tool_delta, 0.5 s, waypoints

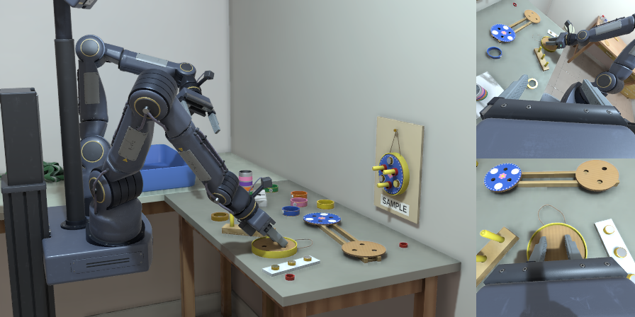R 101 552 1543, 64 72 27, 39 0 -92, 36. L -113 291 1879, 30 60 -74, -69 -40 -60, 110. Base. Camera 579, 0 21 98, 100 1 0

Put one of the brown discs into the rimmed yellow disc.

R497500503500500500515 L500500500500500500500
